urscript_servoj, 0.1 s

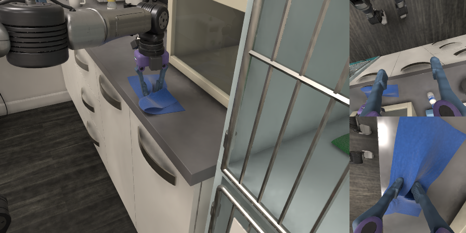R joints 86 4 -96 36 -87 82 -50, 660 -106 917, 1 1 -100, 99 -14 1, 20. L joints 94 37 -79 108 97 -102 73, 438 151 1076, 0 0 -100, 0 100 0, 100. Torso joints 258. Camera 350 -750 1322, 43 70 -57, 87 -49 5
servoj([1.4935, 0.0629, -1.6831, 0.6260, -1.5187, 1.4294, -0.8682]) # right
rq_move(203) # right
servoj([1.6434, 0.6460, -1.3816, 1.8902, 1.7013, -1.7724, 1.2656]) # left
rq_move(0) # left
set_torso([0.258])

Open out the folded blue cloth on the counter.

servoj([1.4927, 0.0683, -1.6839, 0.6377, -1.5167, 1.4356, -0.8623]) # right
rq_move(229) # right
servoj([1.6432, 0.6459, -1.3817, 1.8893, 1.7012, -1.7725, 1.2648]) # left
